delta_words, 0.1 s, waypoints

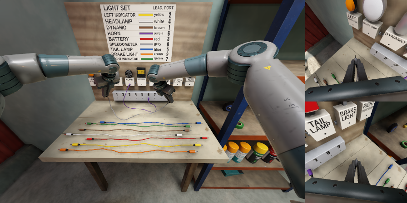R 124 353 603, 43 82 38, 67 0 -74, 10. L -313 308 603, -43 82 38, 67 0 75, 11. Base. Camera 448, 0 51 86, 100 0 0

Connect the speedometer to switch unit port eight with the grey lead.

R left 30 down 1 away 1 ccw 30 close 10 L right 123 up 30 away 3 cw 29 close 10 B499500500
